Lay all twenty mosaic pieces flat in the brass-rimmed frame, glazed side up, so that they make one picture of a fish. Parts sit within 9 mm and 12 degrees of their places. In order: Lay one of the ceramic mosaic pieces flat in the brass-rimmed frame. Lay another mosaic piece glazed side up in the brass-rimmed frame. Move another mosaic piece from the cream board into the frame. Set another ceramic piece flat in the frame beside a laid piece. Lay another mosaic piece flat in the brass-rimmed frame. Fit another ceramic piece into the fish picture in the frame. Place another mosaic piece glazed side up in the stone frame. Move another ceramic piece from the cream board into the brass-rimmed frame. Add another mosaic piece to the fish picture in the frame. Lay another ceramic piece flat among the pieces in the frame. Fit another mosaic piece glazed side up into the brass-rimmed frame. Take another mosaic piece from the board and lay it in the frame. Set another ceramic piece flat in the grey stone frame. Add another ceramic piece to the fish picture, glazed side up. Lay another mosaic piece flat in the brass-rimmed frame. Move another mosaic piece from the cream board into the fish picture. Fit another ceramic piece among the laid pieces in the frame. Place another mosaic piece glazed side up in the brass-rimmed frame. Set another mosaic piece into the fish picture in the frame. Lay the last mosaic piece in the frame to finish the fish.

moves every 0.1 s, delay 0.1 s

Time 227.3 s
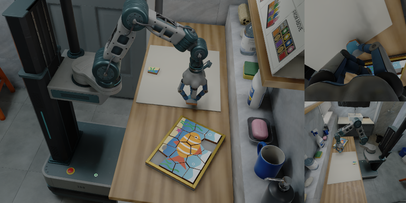C545 R549744501501600500504500400000t500522627i525500660m500482594r475500659e486642505

R516499430500463499500
R515500427500461499500
R515501428500461499500
R515501433500463499500
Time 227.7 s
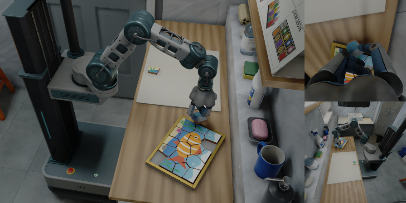C545 R555744472501600501555500417000t500522627i525500660m500482594r475500659e490648492

R514501439500466499500
R511501450500472499500
R508501463499479499500
R506501477499487499500
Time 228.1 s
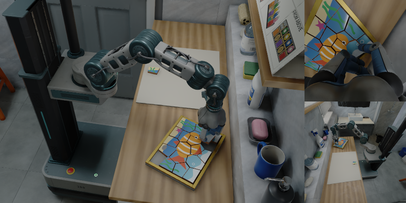C545 R560745448501600502586500449000t500522627i525500660m500482594r475500659e496659478

R504500487499492499500
R502500494
hold
hold
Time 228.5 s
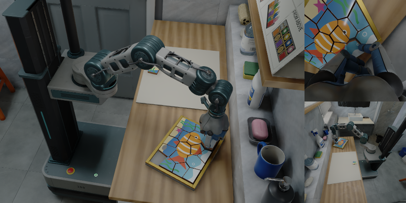C545 R561745443502600502591499458000t500522627i525500660m500482594r475500659e498663475

R500500500500500500500
hold
hold
hold
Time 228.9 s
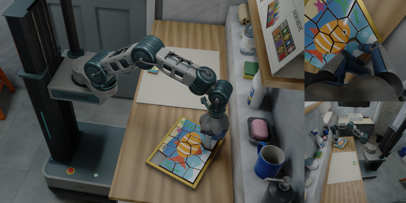C545 R561745443502600502591499458000t500522627i525500660m500482594r475500659e498663475

hold
hold
R500502500
R500504501
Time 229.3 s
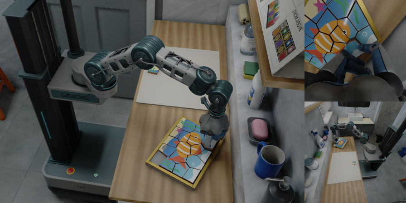C545 R561745443502600502591499458000t500522627i525500660m500482594r475500659e498663475

R500507501
R500508500
R500507500
R500506500
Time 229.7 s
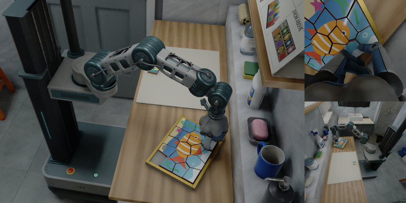C545 R561748443502600502591499458000t500522627i525500660m500482594r475500659e499663475

hold
R500501500
hold
hold
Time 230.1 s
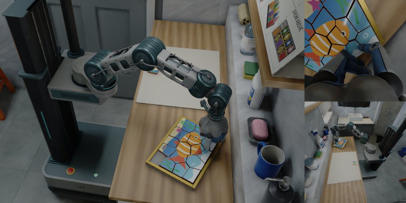C545 R561749443502600502591499458000t500522627i525500660m500482594r475500659e499664474

Ri504500500r496500500
Ri506500500r494500500
Ri508500500r493500500
Ri503500500r497500500
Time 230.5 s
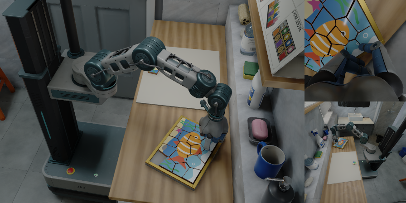C545 R561749443502600502591499458000t500522627i528500659m500482594r472500659e499664474

Ri499500499r501500499
hold
Ri498500499
Ri499500499
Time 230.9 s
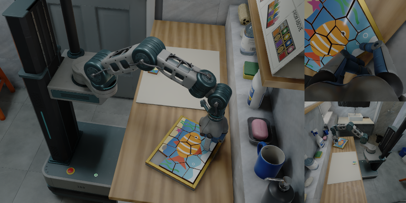C545 R561749443502600502591499458000t500522627i529500659m500482594r471500658e499664474

hold
hold
R500498500
R500496500
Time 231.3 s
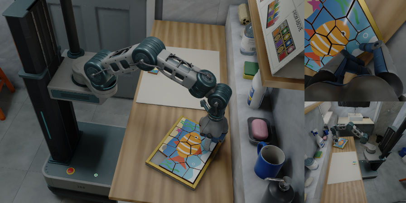C545 R561749443502600502591499458000t500522627i528500658m500482594r471500658e499664474

R500493500
R499492502
R496492508
R492493517500499500500e489488507
